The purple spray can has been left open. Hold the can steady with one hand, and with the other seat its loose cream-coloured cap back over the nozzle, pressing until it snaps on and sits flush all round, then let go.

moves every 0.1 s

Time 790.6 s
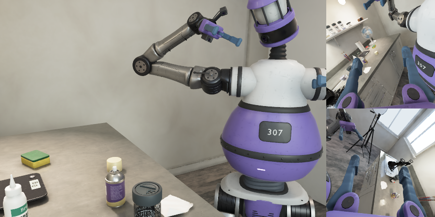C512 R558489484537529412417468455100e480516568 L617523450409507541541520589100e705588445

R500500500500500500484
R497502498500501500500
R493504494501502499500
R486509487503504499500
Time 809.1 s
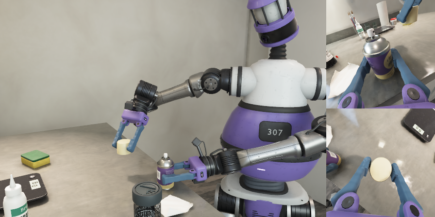C512 R469579456468579448415500552048e482562561 L500593436402510482482500598048e630563444

R526483483500485500500
R530482481500483500500
R531481480500482500500
R531482480500482499500
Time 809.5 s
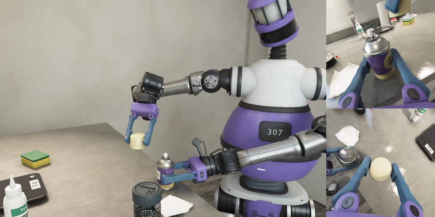C512 R482571447482579442404499529048e477551556 L500593436402510482482500598048e630563444

R530488482500484499500e495495482
R529494482499485499500e501523474
R531498480499485499500
R532500479500486500500
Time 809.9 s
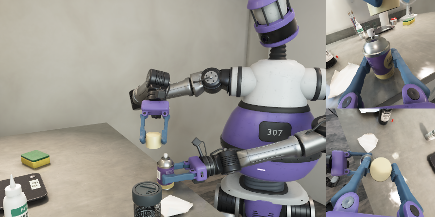C512 R496568439496579439400500506048e476554545 L500593436402510482482500598048e630563443

R529502482500488500500
R520502488500492500500
R511501493500496500500
R504500497500498499500
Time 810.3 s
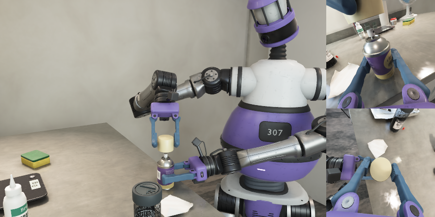C512 R504569434502579439400500495048e478560536 L500593436402510482482500598048e630563444

hold
hold
hold
R500504500
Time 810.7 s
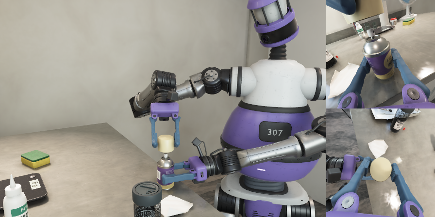C512 R504569434503579439400500495048e478560536 L500593436402510482482500598048e630563444

R500509500
R500516500
R500519500500500500490
R499517500
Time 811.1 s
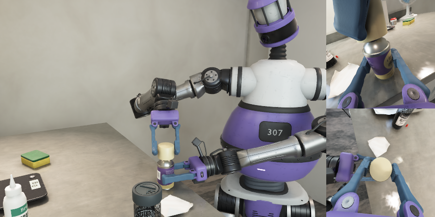C512 R504576434503579439400500495049e478562538 L500593436402510482482500598048e630563444

R499513500
R500511500
R500510500
R500508500
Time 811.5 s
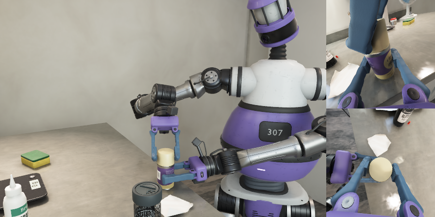C512 R504580434503579439400500495051e479563540 L500593436402510482482500598048e630563444

R500509500
hold
R500509501501500500500
hold
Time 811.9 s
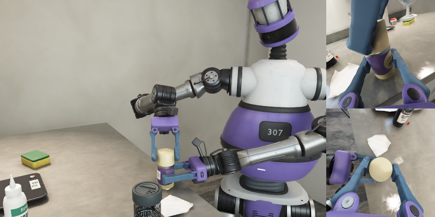C512 R504580434503578438400500495051e479563541 L500593436402510482482500598048e630563444

hold
R500506500
R500503500
R500500501
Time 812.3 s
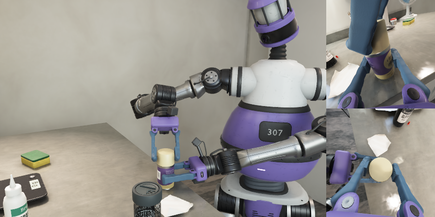C512 R504580434503579438400500495052e479563540 L500593436402510482482500598048e630563444

R500498501
R500497500
R500497500
hold
hold
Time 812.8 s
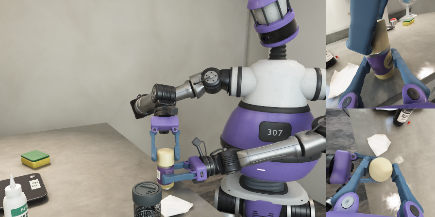C512 R504580434503579439400500495052e479563540 L500593436402510482482500598048e630563443

L500501499500500500536
hold
hold
hold
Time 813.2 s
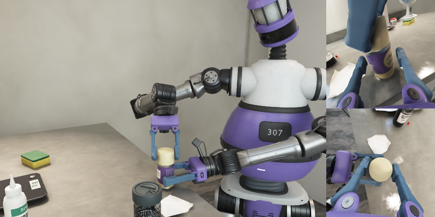C512 R504579434503579439400500495052e479562540 L500594436402510482482500598084e630563444

hold
hold
R500497500 L503499501
R499492500 L507498502
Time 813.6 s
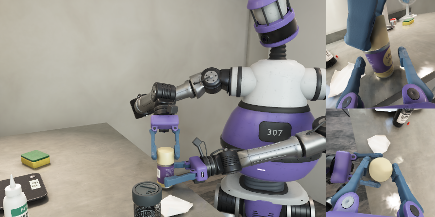C512 R503578434503579439400500495052e479562540 L501593436402510482482499598084e631563443

R490489498500502500500 L516497502e513488485
R475491496500504500500 L527495504e521485478
R463494494500506500500 L535491506
R455496492500507500500 L540486507
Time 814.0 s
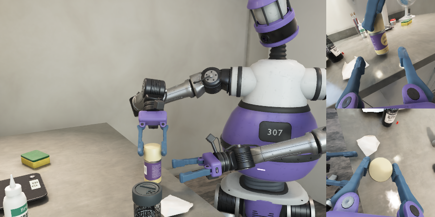C512 R491575432499579439400500502052e478560539 L514590439402510482482500598084e640557434

R450498491500508501500 L540483507
R449500491500508501500 L536482507
R449500491500508500500 L527485505
R450500491500508500500 L517490503
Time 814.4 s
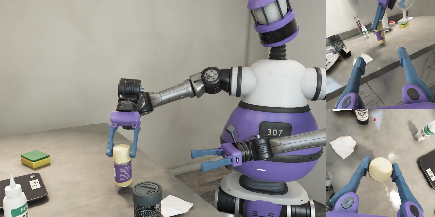C512 R468575428492579440401501514052e478559537 L528583441402510482482500598084e652550426

R452500492500508501500 L509494502500500500500
R455500492500507501500
R464503494499506501500
R476508496499504501500
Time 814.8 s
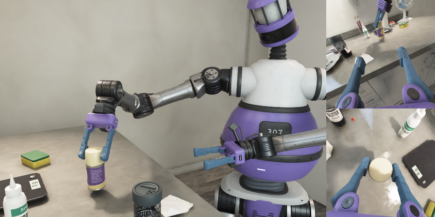C512 R450576425486579440403500523052e478559531 L530582441402511482482500598084e654548425

R488511498500502501500
R495512499
R499509500
hold
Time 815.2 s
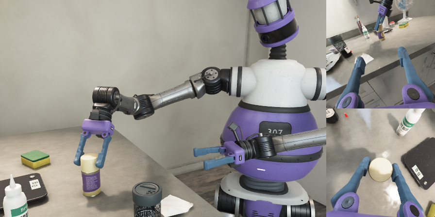C512 R448580424485579440403500524052e478561530 L530582441402511482482500598084e654548425

hold
R500500500
hold
R500501500500500500528
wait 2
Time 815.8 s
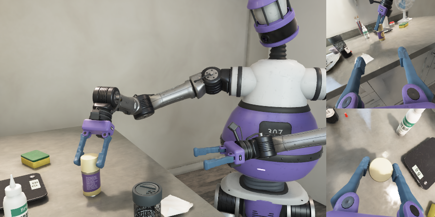C512 R448580425485579440403500524062e478561531 L530582442402511482482500598084e654548425

hold
hold
hold
R500497501
R501494503
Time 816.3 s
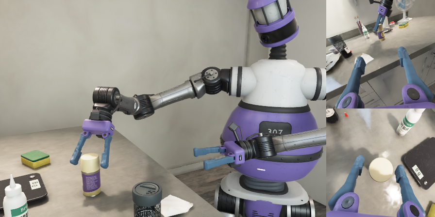C512 R448580425485579441403500524080e478561531 L530582441402511482482500598084e654548425

R502487508
R503480514e497493509
R505472518
R506466521
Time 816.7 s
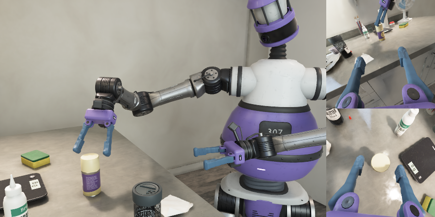C512 R449571430485579440403499524080e477557535 L530582441402510482482500598084e654548425

R505465522
R504470520
R503477515
R502486509
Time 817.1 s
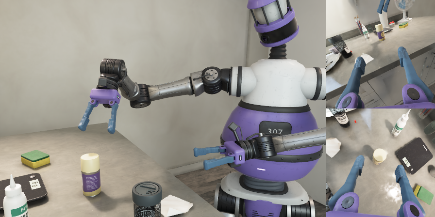C512 R451558439485579440403499524080e475550542 L530582441402510482482500598084e654548425

R502492504
hold
hold
hold
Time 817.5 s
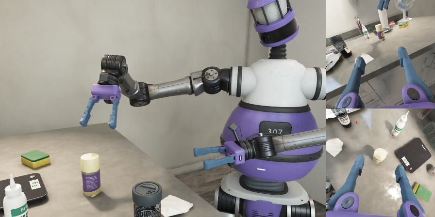C512 R452555440485579440403499524080e475549542 L530582441402511482482500598084e654548425

R500500500
hold
hold
hold
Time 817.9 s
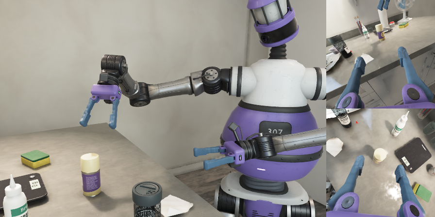C512 R452555440485579441403500524080e475549542 L530582441402511482482500598084e654548425

hold
hold
hold
hold
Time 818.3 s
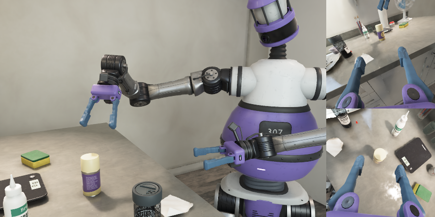C512 R452555440485579441403500524080e475549542 L530582441402511482482500598084e654548425

done
